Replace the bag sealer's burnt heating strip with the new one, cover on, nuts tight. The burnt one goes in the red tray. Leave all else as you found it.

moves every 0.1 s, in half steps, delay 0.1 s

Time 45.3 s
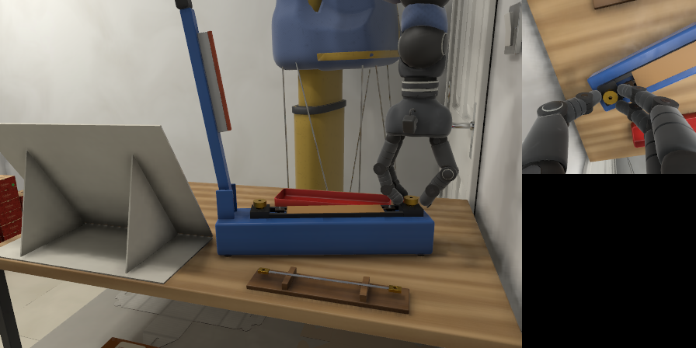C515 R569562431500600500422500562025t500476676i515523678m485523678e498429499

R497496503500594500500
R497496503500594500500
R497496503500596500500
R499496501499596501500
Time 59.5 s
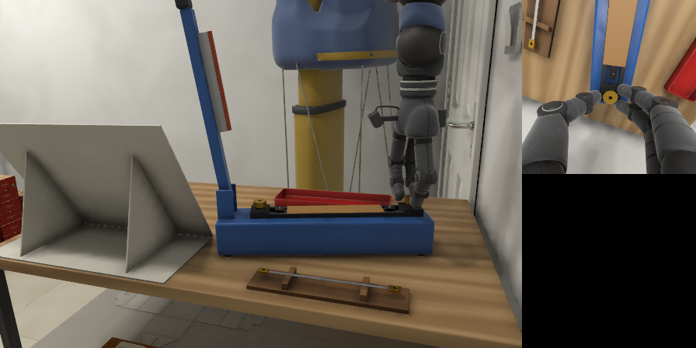C515 R569562431501600500508499600025t500475676i515523678m485523678e497429499

R499496504500594500500
R499496504499594501500
R499496504499594501500
R499496504500596500500
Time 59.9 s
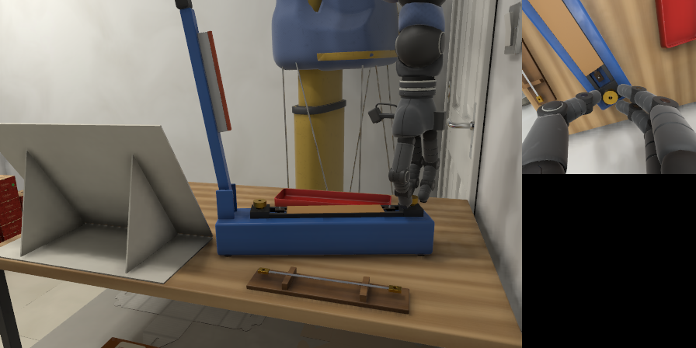C515 R568562431500600500571500570025t500475676i515523678m485523678e497429499

R497496506500596500500
R497496506500594500500
R500496506500594500500
R500496506500594500500
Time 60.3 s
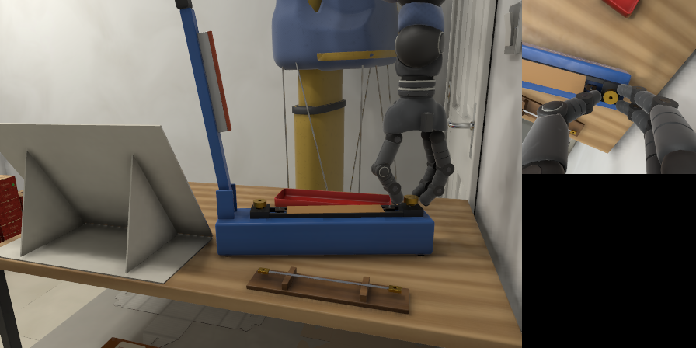C515 R568562431500600500600500506025t500475676i515523678m485523678e497428500

R500496506500594500500
R501496504499594499500
R501496504499596499500
R501496504500594500500t500504500i500495500m500496500
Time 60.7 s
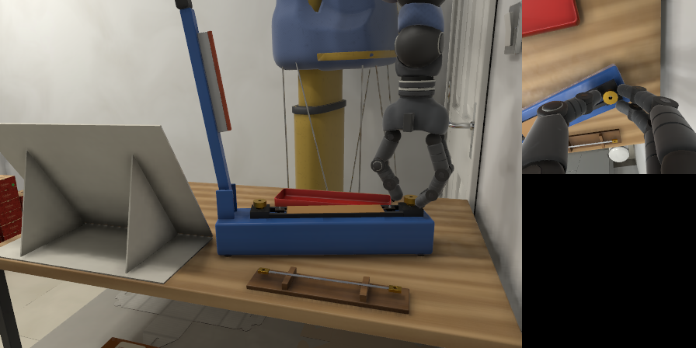C515 R568562432500600500579500438025t500475676i515523678m485523678e497428500

R500496506500588500500t500505500i500494500m500495500
R501498504500576500500
R500496503500552500500t500505500i500494500m500495500
R499496504500526500500t500501500i500499500m500499500
